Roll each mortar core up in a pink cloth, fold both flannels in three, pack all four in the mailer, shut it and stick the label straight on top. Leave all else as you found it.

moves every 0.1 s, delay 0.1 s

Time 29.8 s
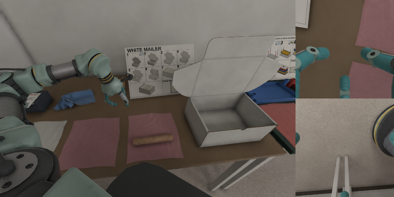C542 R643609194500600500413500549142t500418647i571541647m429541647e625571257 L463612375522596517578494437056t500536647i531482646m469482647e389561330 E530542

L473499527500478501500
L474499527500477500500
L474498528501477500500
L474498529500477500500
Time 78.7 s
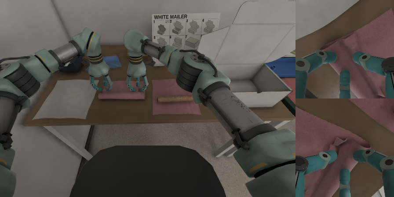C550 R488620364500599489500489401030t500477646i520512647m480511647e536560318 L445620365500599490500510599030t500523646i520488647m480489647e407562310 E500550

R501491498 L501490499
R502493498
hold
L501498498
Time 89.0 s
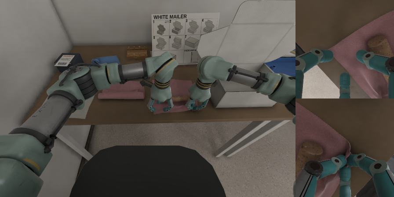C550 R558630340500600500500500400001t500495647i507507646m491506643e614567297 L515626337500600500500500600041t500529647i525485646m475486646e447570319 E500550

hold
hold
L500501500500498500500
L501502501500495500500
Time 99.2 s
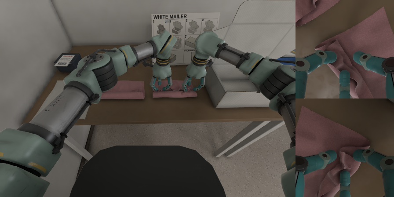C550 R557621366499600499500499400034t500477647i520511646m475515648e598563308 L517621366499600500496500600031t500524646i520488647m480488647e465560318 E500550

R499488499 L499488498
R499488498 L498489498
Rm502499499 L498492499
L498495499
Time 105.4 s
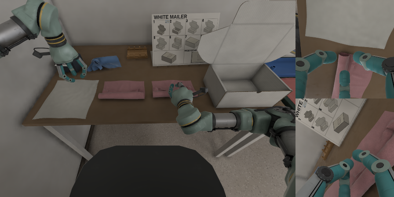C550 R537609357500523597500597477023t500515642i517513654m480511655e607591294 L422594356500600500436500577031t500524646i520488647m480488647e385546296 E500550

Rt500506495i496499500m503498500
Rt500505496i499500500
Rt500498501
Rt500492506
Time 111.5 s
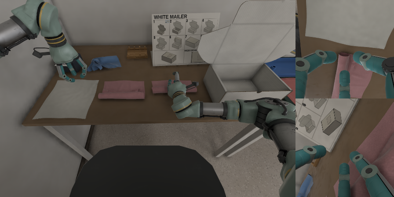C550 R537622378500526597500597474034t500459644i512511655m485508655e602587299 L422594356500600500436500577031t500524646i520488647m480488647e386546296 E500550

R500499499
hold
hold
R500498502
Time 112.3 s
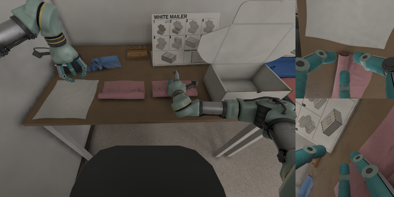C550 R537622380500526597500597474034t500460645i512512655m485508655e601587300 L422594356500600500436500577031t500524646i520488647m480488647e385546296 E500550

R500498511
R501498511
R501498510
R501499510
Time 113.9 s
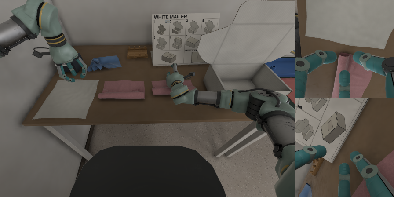C550 R537621395500527596500596473034t500460644i512512655m485508655e596583305 L422594356500600500436500576031t500524646i520488647m480488647e386546296 E500550

R501496498
R501491498
R500487496e501493502
R500484490
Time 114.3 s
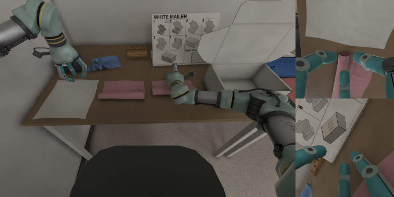C550 R537621395500527596500596473034t500460644i512512655m485508655e596583305 L422594356500600500436500577031t500524646i520488647m480488647e386546296 E500550

R501485484
R501489475
R501491469
R500494465
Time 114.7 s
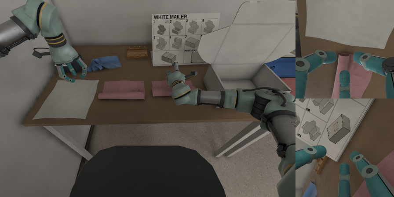C550 R537616390500526597500597474034t500460644i512512655m485508655e599581304 L422594356500600500436500577031t500524646i520488647m480488647e385546296 E500550

R501495464
R501498464
R501501465
R500502470
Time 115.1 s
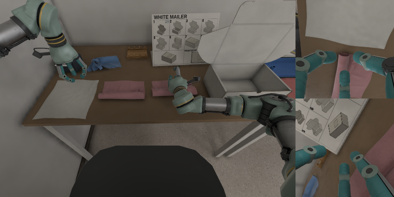C550 R537615378499526597500597474034t500460644i512512655m485508655e603584300 L422594356500600500436500576031t500524646i520488647m480488647e385546296 E500550

R500503477e503506495
R500502486e501503498
hold
hold
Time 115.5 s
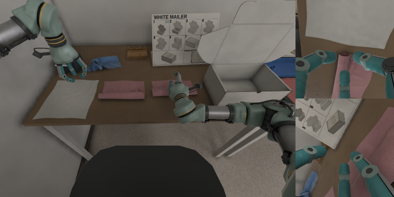C550 R537616369499526597500597474034t500460644i512512655m485508655e605587297 L422594356500600500436500576031t500524646i520488647m480488647e385546296 E500550

R501498499
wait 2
R500501499
R500503500
R500507500
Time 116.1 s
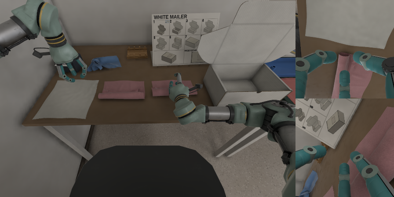C550 R537616369500526597500597474034t500460644i512512655m485508655e605587297 L422594356500600500436500577031t500524646i520488647m480488647e385546296 E500550

R501508500
R501509500
R500508500
R500507499
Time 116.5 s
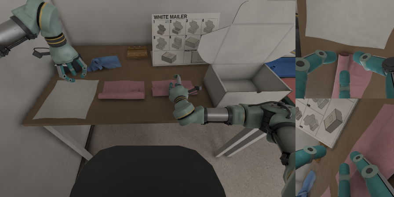C550 R537619369500526597500597474034t500460644i512512655m485508655e604589297 L422594356500600500436500577031t500524646i520488647m480488647e385546296 E500550

R500505499
R500504499
R500504499
R501504499
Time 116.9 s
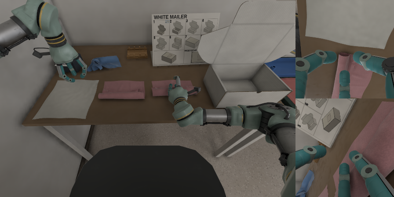C550 R537621369500525597500597475033t500460644i513509655m485508655e604590296 L422594356500600500436500577031t500524646i520488647m480488647e385546296 E500550

R501504499
hold
Rt500499501
hold
hold
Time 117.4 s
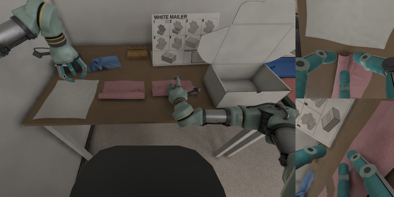C550 R537622370500525597500597475031t500459645i512506655m484506655e604590296 L422594356500600500436500576031t500524646i520488647m480488647e386546297 E500550

R500502503t500499500
R500502507
R501502510
R501502511
R501502511
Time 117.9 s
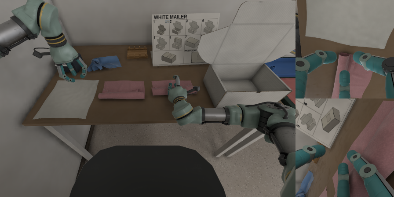C550 R537622372500525597500597475032t500458645i512506655m484506655e603590297 L422594356500600500436500576031t500524646i520488647m480488647e386546297 E500550

R501502511t500501500
R501503511
R501502511
R501502511
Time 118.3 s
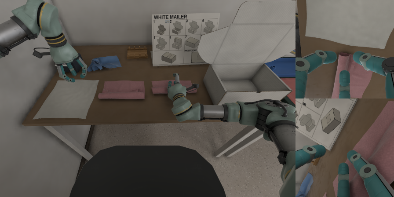C550 R537622376500526597500597474031t500459645i511507655m485506655e602588299 L422594356500600500436500577031t500524646i520488647m480488647e386546297 E500550

R501502511
R501502511
R501502511
R501502511
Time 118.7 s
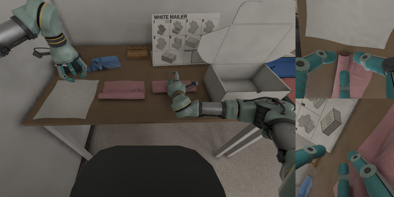C550 R537622380500526597500597474031t500459645i511507655m485506655e601587300 L422594356500600500436500577031t500524646i520488647m480488647e386546297 E500550

R501502511e494495506
R501503512
R501503511
R501502507
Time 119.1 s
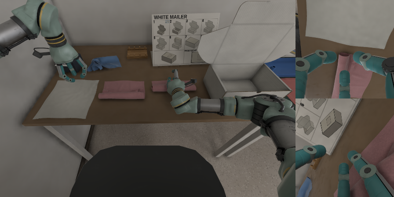C550 R537622385500526597500597474032t500459645i512508655m485507655e599585302 L422594356500600500436499577031t500524646i520488647m480488647e386546297 E500550

hold
hold
hold
R501502503
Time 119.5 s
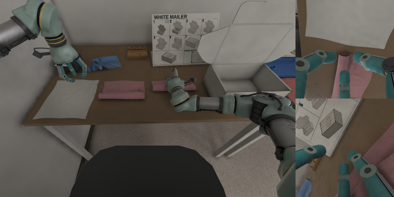C550 R537623387500526597500597474032t500459645i512508655m485507655e598585303 L422594356500600500436500577031t500524646i520488647m480488647e386546297 E500550

R501502507
R501502510
R501502510
R501502510
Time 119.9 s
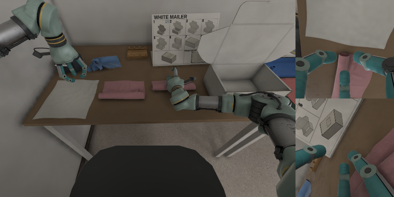C550 R537623389500526597500597474032t500459645i512509655m485507655e597584303 L422594356500600500436500577031t500524646i520488647m480488647e386546297 E500550

R501502510
R501502511
R501502511
R501501511
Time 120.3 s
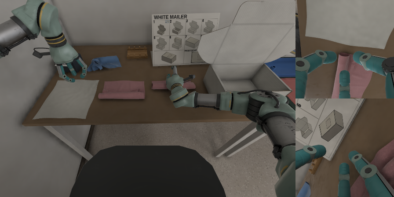C550 R537623393500526597500597474033t500459645i512509655m485508655e596584305 L422594356500600500436500577031t500524646i520488647m480488647e386546297 E500550

R501501510
R501501510
R501501510
hold
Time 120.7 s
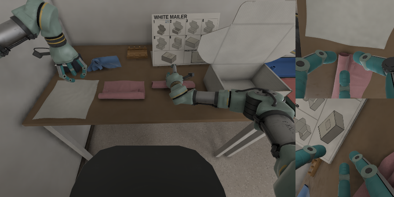C550 R537624397500526596500596474033t500459645i512511655m485508655e594583306 L422594356500600500436500577031t500524646i520488647m480488647e386546296 E500550

hold
hold
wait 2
R501497499
R501495499
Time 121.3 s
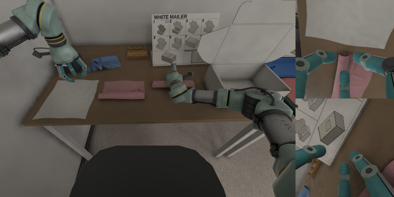C550 R537624399500526597500597474033t500459645i512511655m485508655e593583306 L422594356500600500436500577031t500524646i520488647m480488647e385546296 E500550

R501490499
R500487497
R500483493
R500483488
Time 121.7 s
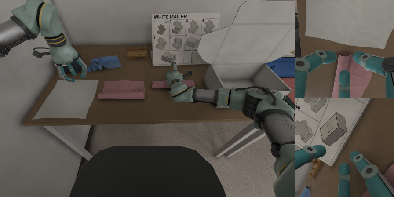C550 R537622399500526597500597474034t500459645i512512655m485508655e593582306 L422594356500600500436500577031t500524646i520488647m480488647e385546296 E500550

R501484482e509493498
R501487477
R501492473
R501497472
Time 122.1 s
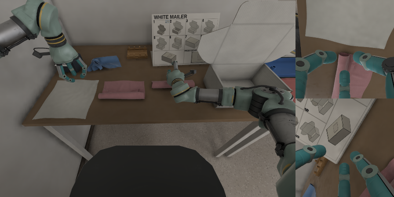C550 R537617393500526597500597474034t500459645i512512655m485508655e597580305 L422594356500600500436500577031t500524646i520488647m480488647e385546296 E500550

R501501476
R500502482
R501501489
hold
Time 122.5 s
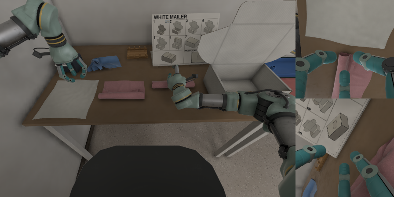C550 R537617385500526597500597474034t500459645i512512655m485508655e600582303 L422594356500600500436500576031t500524646i520488647m480488647e385546296 E500550

hold
hold
R500502498
R500505496
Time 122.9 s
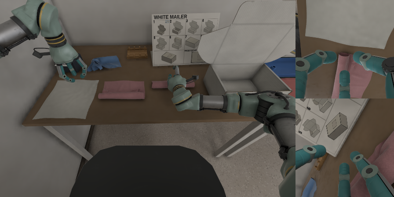C550 R537617384500526597500597474034t500459645i512512655m485508655e601582302 L422594356500600500436500576031t500524646i520488647m480488647e385546296 E500550

R500508495
R500508495
R500507497
R500506498
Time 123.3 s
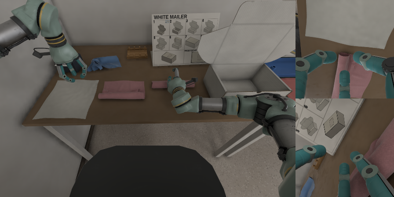C550 R537620383500526597500597474034t500459645i512512655m485508655e600584301 L422594356500600500436500577031t500524646i520488647m480488647e385546296 E500550

R501505499
R501505499
R501504503
R501503508
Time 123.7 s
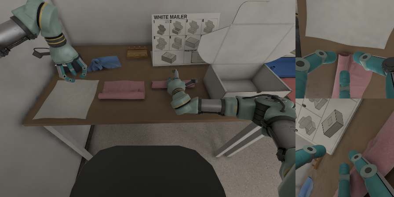C550 R537621383500525597500597475032t500459645i512508655m485508655e600585301 L422594356500600500436499577031t500524646i520488647m480488647e385546296 E500550

R501503511 L501499499
R500502512
R500502512
R500502512
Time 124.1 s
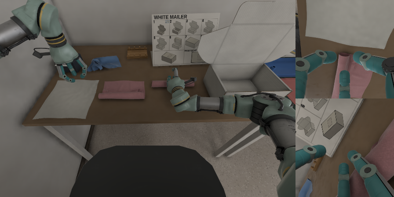C550 R537622387500525597500597475032t500459645i512507655m485507655e599585302 L422594356500600500436500577031t500524646i520488647m480488647e386546297 E500550

R501502512
R501502512e493495506
R501502512
R501502512
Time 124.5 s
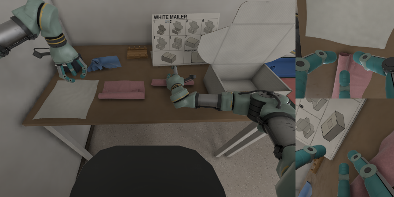C550 R537622392500525597500597475032t500459645i512508655m485507655e597584304 L422594356500600500436500577031t500524646i520488647m480488647e385546297 E500550

R500502512
R500502512
R501502512
R501502512
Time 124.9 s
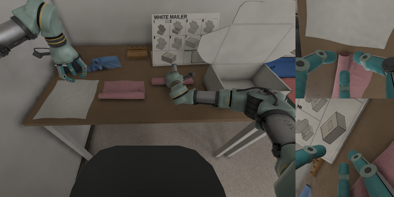C550 R537622397500526597500597474032t500459645i512508655m485507655e594582306 L422594356500600500436500577031t500524646i520488647m480488647e386546296 E500550

R501503512
R501503512
R501503512
R501503512
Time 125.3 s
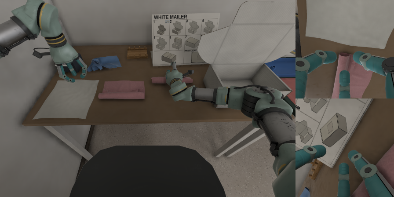C550 R537622402500526597500597474032t500459645i512508655m485507655e592581307 L422594356500600500436499577031t500524646i520488647m480488647e386546297 E500550

R501503512
R500503512
R500503512
R501503511
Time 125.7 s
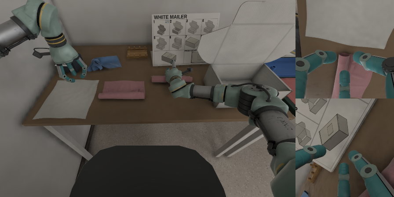C550 R537623406500526597500597474032t500459645i512509655m485507655e589581309 L422594356500600500436500577031t500524646i520488647m480488647e386546296 E500550

R501502511
R501502511
R500502512
R500502511
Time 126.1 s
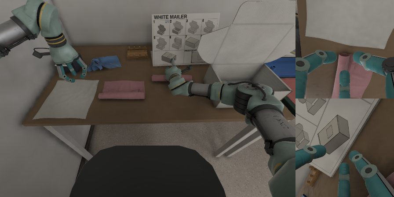C550 R537624411500526596500596474033t500459645i512510655m485507655e586580310 L422594356500600500436500577031t500524646i520488647m480488647e386546296 E500550

R500501507
hold
R501500500
hold
